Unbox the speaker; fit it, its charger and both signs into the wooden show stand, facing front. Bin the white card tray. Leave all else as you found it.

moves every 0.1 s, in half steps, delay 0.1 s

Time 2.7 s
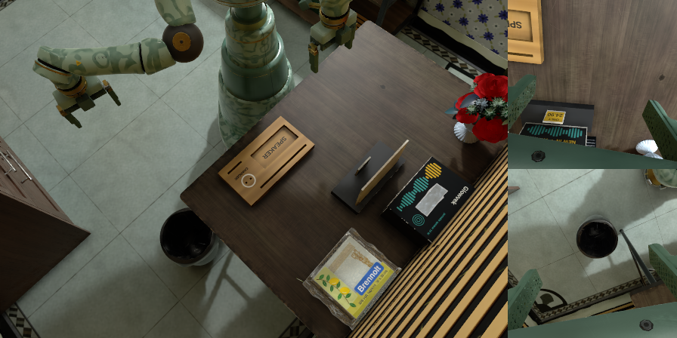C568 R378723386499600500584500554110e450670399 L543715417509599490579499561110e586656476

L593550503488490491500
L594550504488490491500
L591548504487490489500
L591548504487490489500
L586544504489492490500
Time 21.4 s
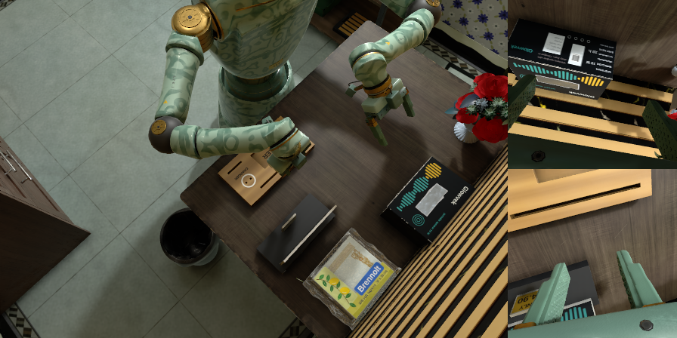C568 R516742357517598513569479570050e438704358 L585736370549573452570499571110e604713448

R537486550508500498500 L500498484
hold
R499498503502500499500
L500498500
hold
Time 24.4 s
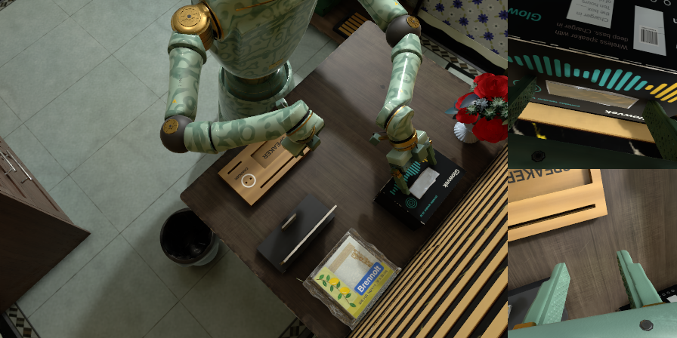C568 R523740365518597518568474569050e442703358 L600754348545577455571499570110e597719443

L488512593513498513500
L491512594513498513500
L492512596510500513500
L497512595510500513500
L499512596513498513500
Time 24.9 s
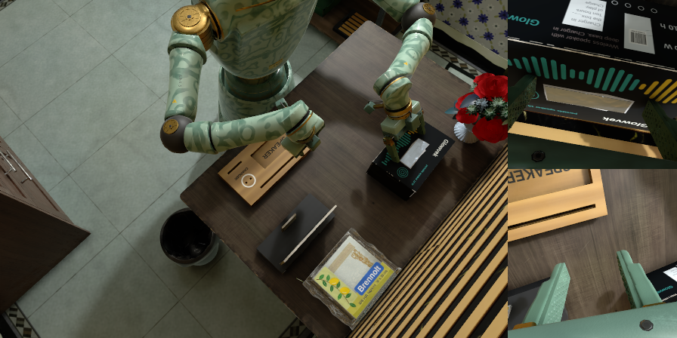C568 R522740365518597518568474569050e442703358 L597755373538584462571500570109e610722458

L501512595513498513500
L502512597510498513500
L505514597512498512500
L506514596513498513500
L510514594513500513500
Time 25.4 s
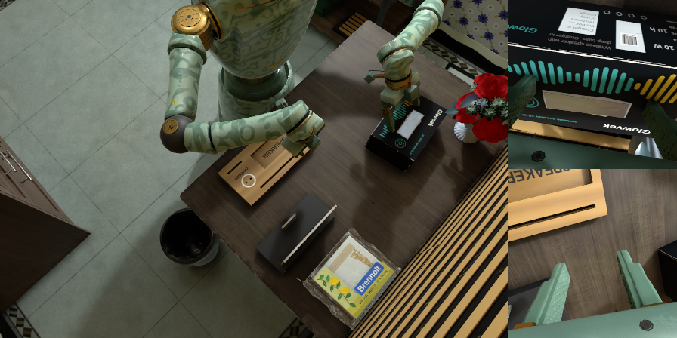C568 R522740365518597518568474569050e442703358 L597755397531590470571499571110e620719475

L511514596512500512500
L511514589512498512500
L512514579512498512500
L510514564512500512500
L510514555512500512500
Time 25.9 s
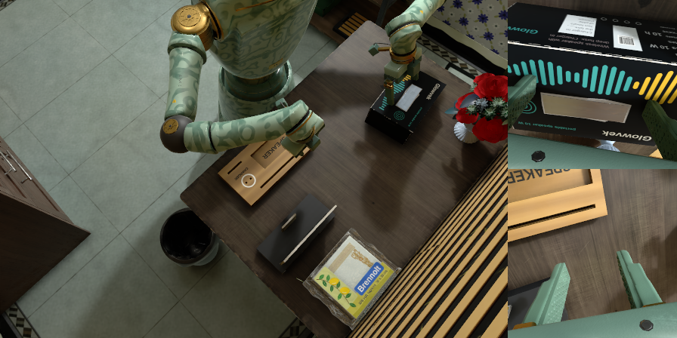C568 R522740365518597518568474569050e442703358 L600755418523595478571500571110e625715493

L508514549512498512500
L509514546512498512500
L507512531
hold
hold
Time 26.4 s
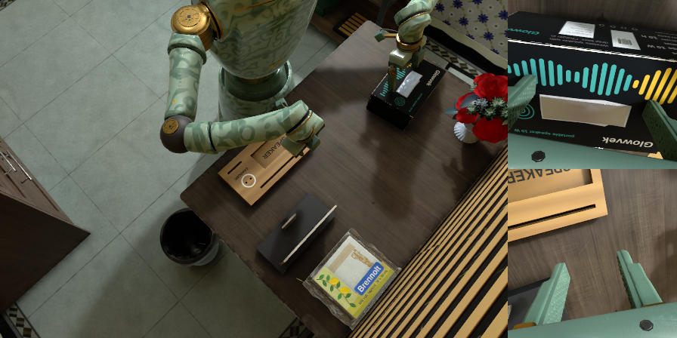C568 R522740365518597518568474569050e442703358 L602755428516598485571500571110e626713500

L500512504501500502500
hold
L499512503
L496512498501504502500
L492512491501508502500
L489512486501510502500
L487512482501512502500
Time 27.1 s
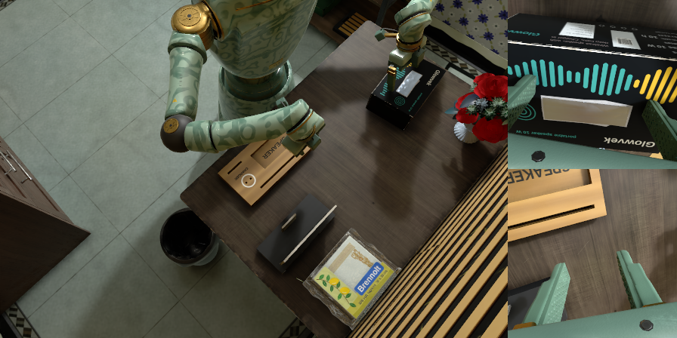C568 R523740365518597518568474569050e443703358 L601755427515598485573499569110e626713499

L487512482501512502500
L488512484498512501500
L491512489
hold
hold
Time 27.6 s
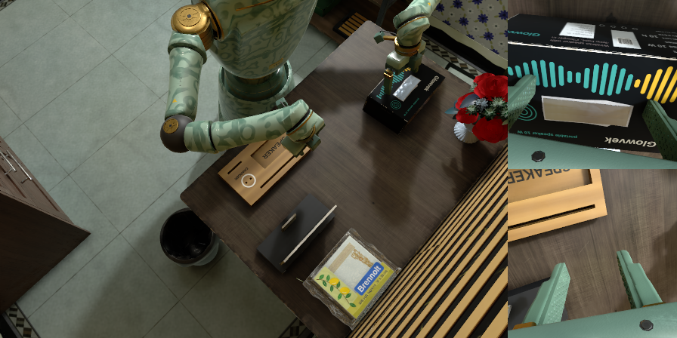C568 R523740365518597518568474569050e442703358 L599755424514598483577500564110e625714495

hold
R541502522502502499500 L511486507501500509470
R580504543502504496500 L527464519503496517500
R596502555502506496500 L552468532503490524500
R595500557502506496500 L560490538502486531500
R594502556504506495500e591508515 L557510536503488528500
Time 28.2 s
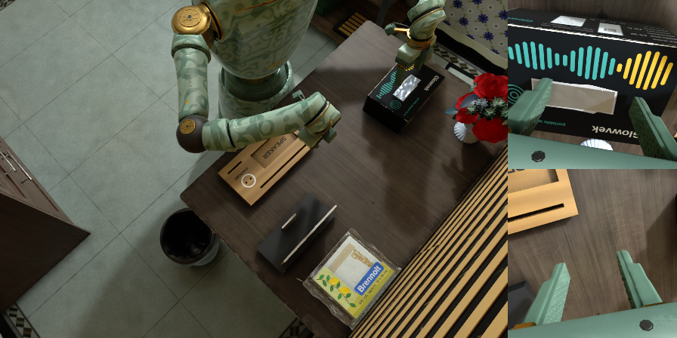C568 R538741374520596520570472566050e459703359 L607751428501599486573508567080e626711506

R596504555504506495500 L546522526502490522500
R595504553503506493500 L522528510501494513500
R593502554501506495500 L501528497
R593502554502506496500 L491524493
R596502555504506495500 L493518497
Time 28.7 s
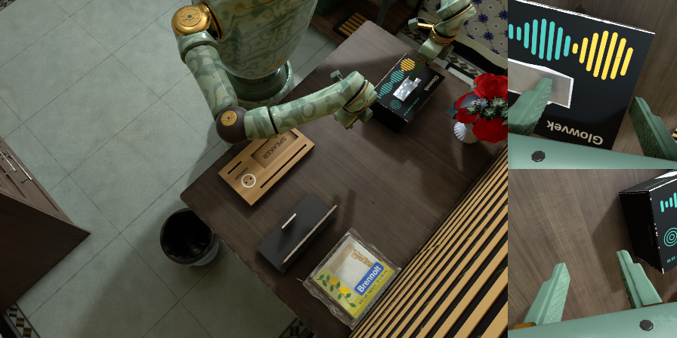C568 R564742388524595521572468561050e483703366 L614757432488598487567518572080e625713510

R596502555503506493500 L496510498
R594504551501506495500
R589510551501506495500
R580518548
R557532536501504497500
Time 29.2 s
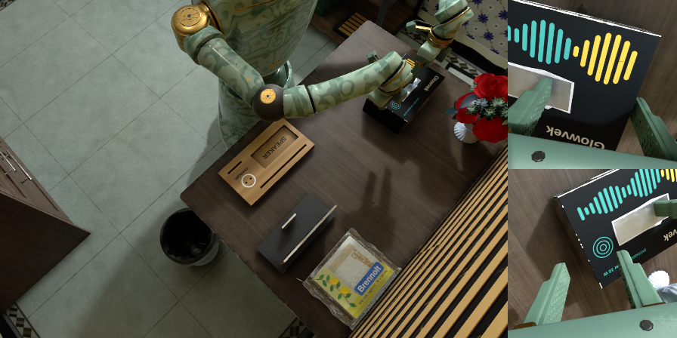C568 R588744403528593523574464557050e504704382 L614758432488598486567518572080e625714511

R533544524501502497500
R515542510
R505530501
R499516498
hold
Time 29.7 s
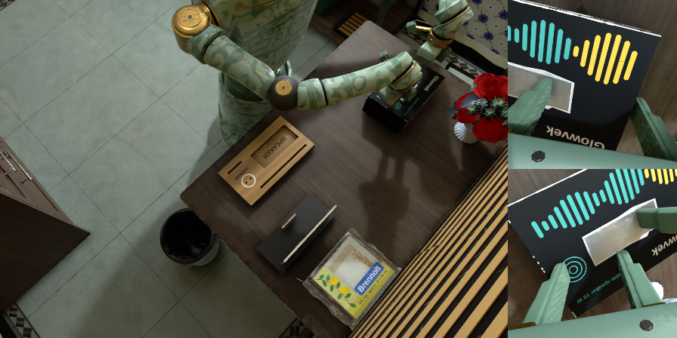C568 R595753407530593523574463556050e507709386 L614758432488598486567519572080e625714511

hold
R492496491
R485492483 L497508499
R481494476
R479502477500498500500
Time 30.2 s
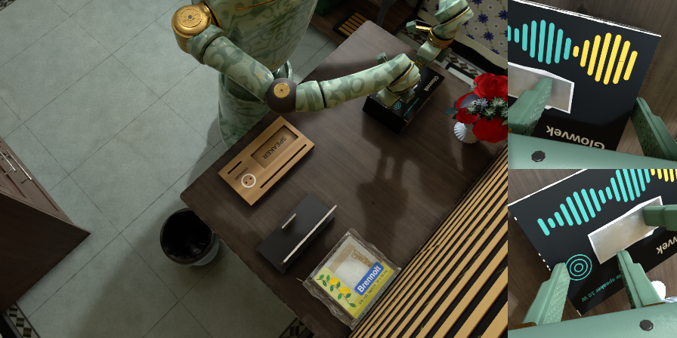C568 R593752405530593523574462556050e504709383 L614758432488598486567519572080e625714511

R485508483
R494510494
R500508500
hold
hold
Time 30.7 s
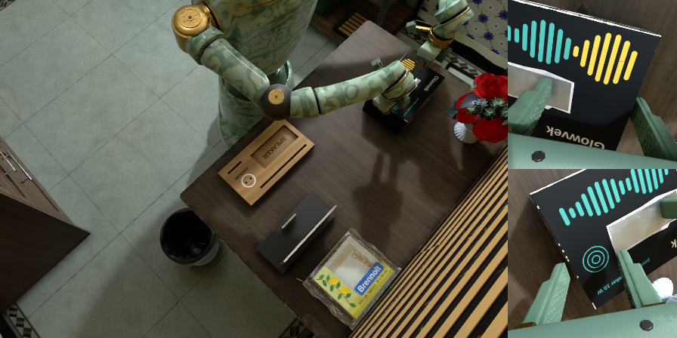C568 R590754402530593523573462557050e503710382 L614758432488598486567519572080e625714511

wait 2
R499500498500502500500
R502500499
R504500502
R503498505
R503500505
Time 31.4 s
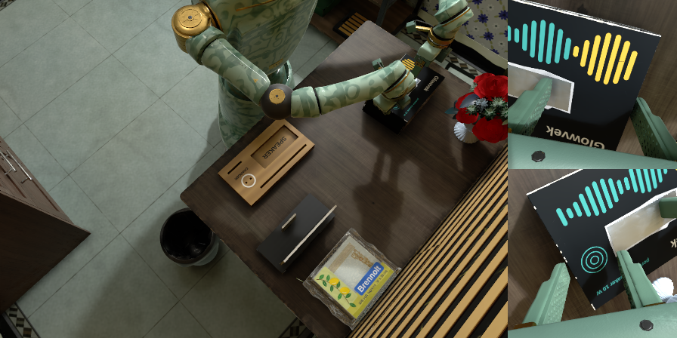C568 R591754402530593523574463556050e503710382 L614758432488598486567519572080e625714511

R504500502
hold
hold
hold
R496498498
R493496492
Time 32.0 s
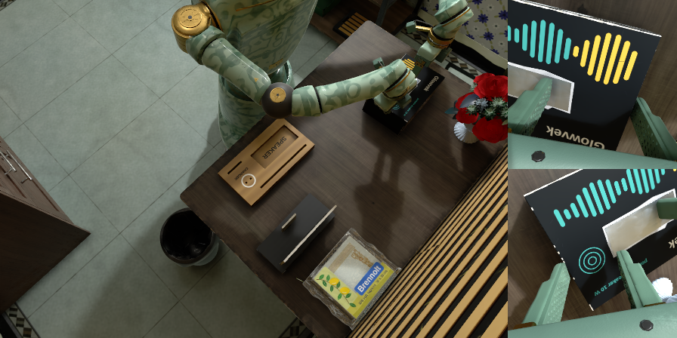C568 R591753403530593523574463556050e503710382 L614758432488598486567519572080e625714511

R493498492
R498504497
hold
hold
hold
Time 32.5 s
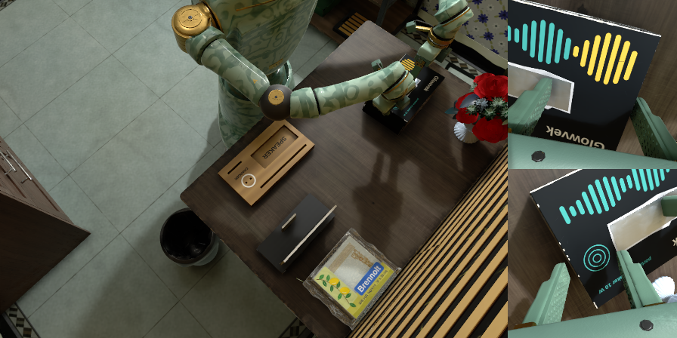C568 R590754402530593523574462556050e503710381 L614758432488598486567519572080e625714511

R499500503
R500500504501498502500
R502500503
R504498502500500500500
R504500502
R505500504
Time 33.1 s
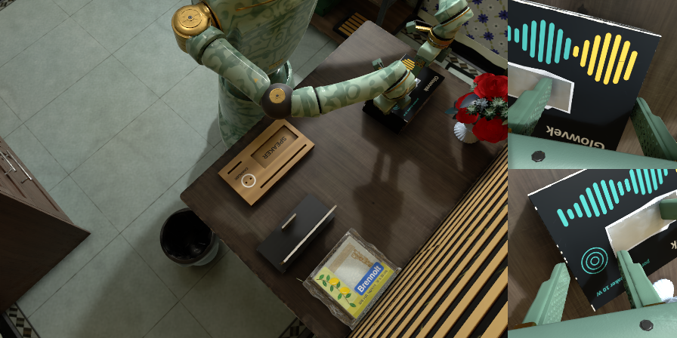C568 R591754402529593523574463557050e503710382 L614758432488598486567519572080e625714511

hold
hold
hold
R503502505
R504504507
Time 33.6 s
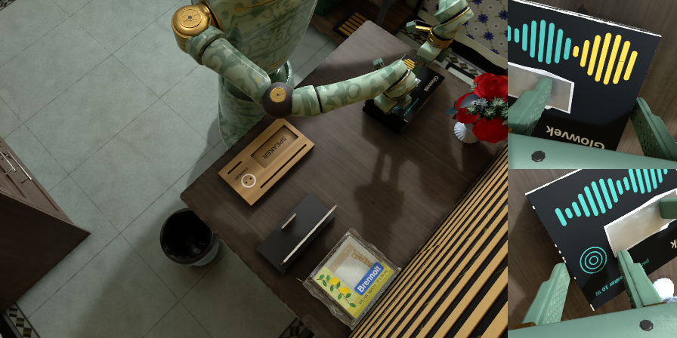C568 R591754402529593522574463557050e504710383 L614758432487598486567519572080e625714511

R506504510
R508504514
R508506514
R507508512502500499500
R506512510495500510500
